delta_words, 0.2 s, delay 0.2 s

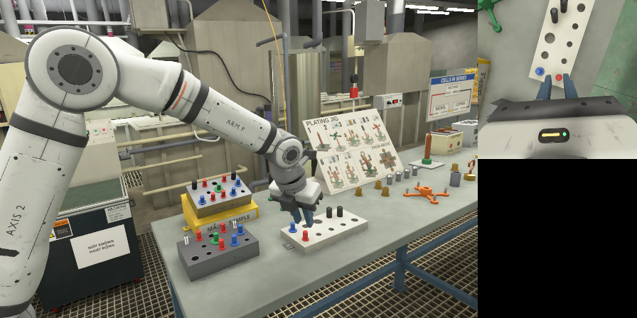R 133 336 603, 26 92 30, 75 1 -66, 23. Base. Camera 415, -2 26 96, 100 9 0

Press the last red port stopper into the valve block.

R right 3 down 6 tipaway 0 B500500500
